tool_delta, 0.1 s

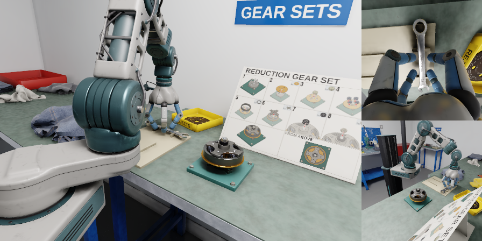R -54 333 812, 0 100 0, 100 0 9, 44, tips 0 -32 158, 32 0 157, 0 32 157, -32 0 157. Base. Camera 371, 1 36 93, 100 -4 0

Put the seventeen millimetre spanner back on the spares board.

R500500480t500500500i500500500m500500500r500500500 B500500500
